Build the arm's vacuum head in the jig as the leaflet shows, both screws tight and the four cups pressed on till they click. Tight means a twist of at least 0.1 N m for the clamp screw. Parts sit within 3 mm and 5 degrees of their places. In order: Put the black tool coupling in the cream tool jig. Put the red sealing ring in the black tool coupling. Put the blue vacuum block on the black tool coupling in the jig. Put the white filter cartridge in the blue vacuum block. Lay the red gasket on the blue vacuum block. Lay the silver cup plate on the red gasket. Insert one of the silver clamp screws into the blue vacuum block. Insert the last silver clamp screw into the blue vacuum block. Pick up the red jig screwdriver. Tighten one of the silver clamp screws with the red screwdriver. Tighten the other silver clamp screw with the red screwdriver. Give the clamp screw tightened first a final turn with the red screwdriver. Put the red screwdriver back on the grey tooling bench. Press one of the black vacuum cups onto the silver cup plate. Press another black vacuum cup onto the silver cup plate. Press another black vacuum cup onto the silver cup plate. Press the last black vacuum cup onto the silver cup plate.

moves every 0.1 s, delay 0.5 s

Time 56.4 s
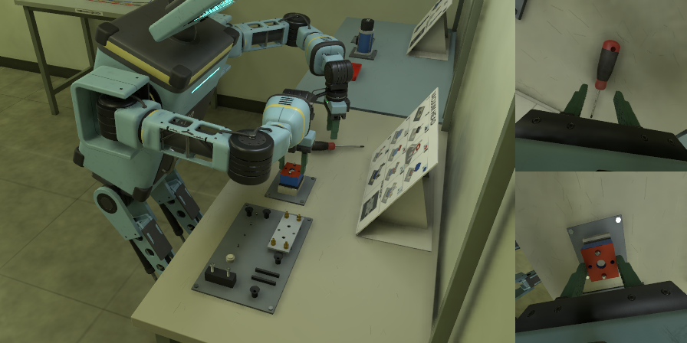C535 R530698534501600499594499467054e501640462 L565700591501600499490501600048e536636661

hold
R500494500
R500483500
R499479489
R496483471
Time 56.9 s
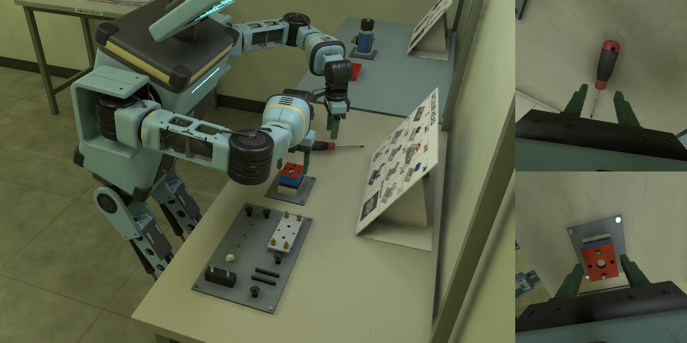C535 R530698534501600499594499467067e501640462 L565700591501600499490501600048e536636661

R494491457e480493463
R493497450501501500500e475496460
R492501449500501501506e471499460
R492502450e469500463
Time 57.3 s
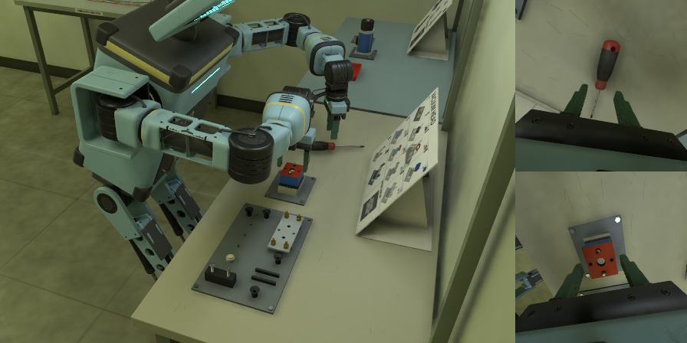C535 R530694534501600499594499467067e500637461 L565700591501600499490501599048e536636661

R492503449e467501465
R493503449500501500500e466502468
R493505451e467502473
R493509454e468503477
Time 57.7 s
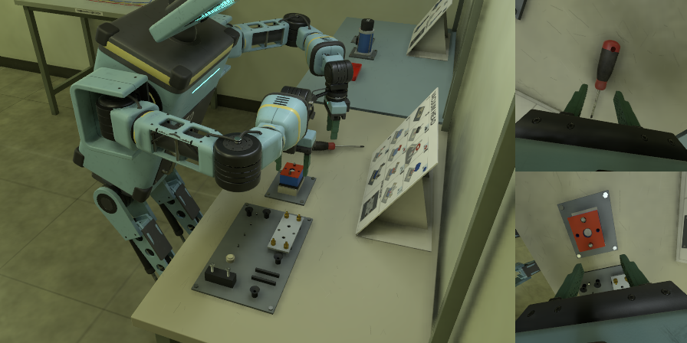C535 R527690515501600500594499466067e490635444 L565700591501600499490501600048e536637661

R495514465e476505484
R497516479
R499513492
R500506498
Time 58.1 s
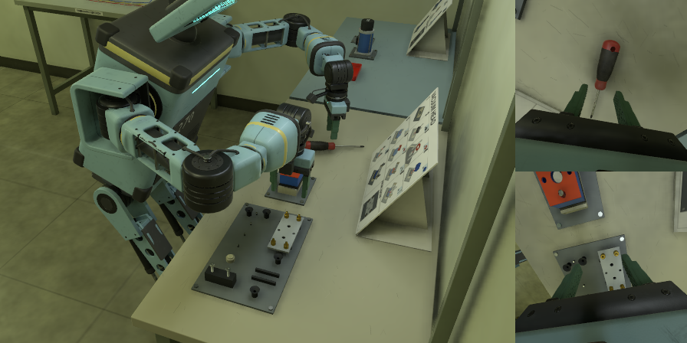C535 R525691493501600500594500465073e475636429 L565700591501600499490501600048e536637662

hold
hold
hold
hold
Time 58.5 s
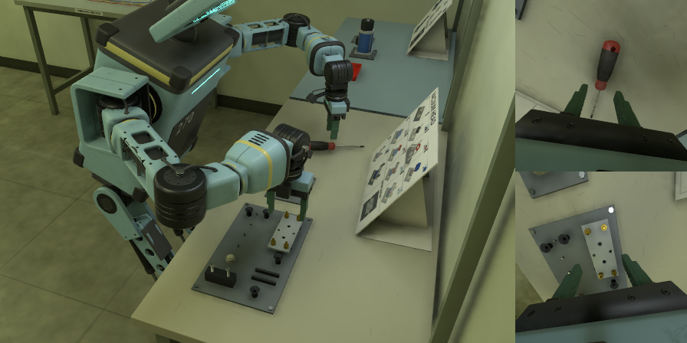C535 R523697480500600501594500465073e468639424 L565700591501600499490501600048e536637661

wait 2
R501508501500499501500
R502516502
R501523501
R500525500500499500500
R500520500
